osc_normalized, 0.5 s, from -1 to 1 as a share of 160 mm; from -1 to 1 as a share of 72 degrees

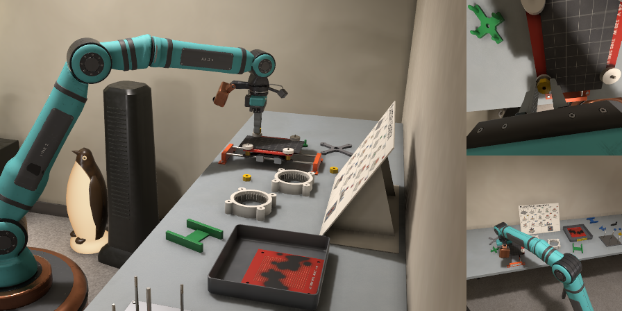R 901 96 91, 0 0 -100, -39 -92 0, 24. Base. Camera 358 -1676 687, 23 91 -35, 97 -24 2

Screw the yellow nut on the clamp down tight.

[0.000, 0.000, 0.000, 0.000, -0.004, -0.566, 0.67, 0.000, 0.000, 0.000]
